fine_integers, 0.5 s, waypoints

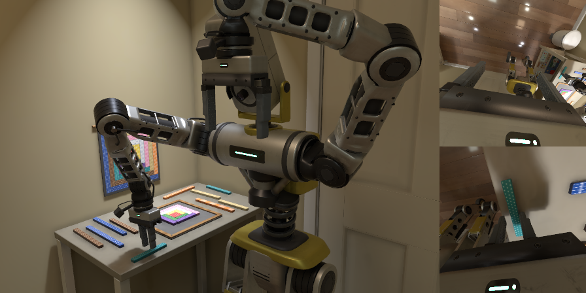R 187 -362 38, -1 10 -99, 6 -99 -10, 30. L 359 184 510, 0 0 -100, 0 -100 0, 110. Base. Camera 850 624 628, -70 -68 -22, -69 72 -3
18715,-36180,3824,-30358,-957,169,2963,35936,18427,51024,31412,-7,1,11000,0,0,0

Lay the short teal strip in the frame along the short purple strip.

18772,-36592,1944,-30347,-883,52,2963,35888,18374,51031,31411,-8,2,11000,-1,-4,0
